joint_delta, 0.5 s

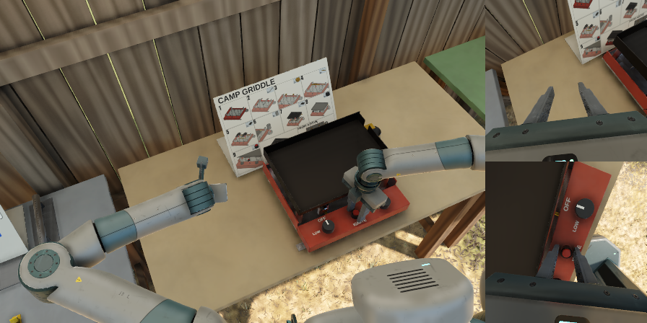R joints 95 31 -105 116 -92 77 146, 518 -108 75, 0 -1 -100, -87 -49 0, 35. L joints 111 69 -111 136 -120 70 72, 568 340 192, 57 0 -82, -1 -100 0, 59. Torso joints 733. Base. Camera -78 222 1239, 58 1 -82, -6 -100 -5

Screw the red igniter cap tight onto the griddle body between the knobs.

R526509518506531519491500 B500500500
